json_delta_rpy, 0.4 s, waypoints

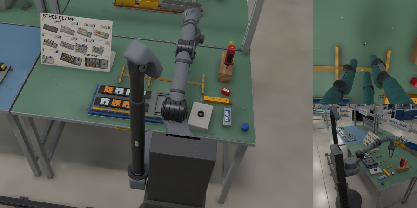R 716 2 131, 6 -9 -99, 73 -68 10, 30. Base. Camera -782 36 1453, 65 6 -76, 14 -99 3

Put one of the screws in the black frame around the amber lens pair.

{"arm": {"position": {"x": 31.5, "y": -11.7, "z": -50.1}, "rotation": {"roll": 0.3, "pitch": -1.2, "yaw": -3.4}}, "base": {"forward": 0.0, "left": 0.1, "turn_left": 0.0}}
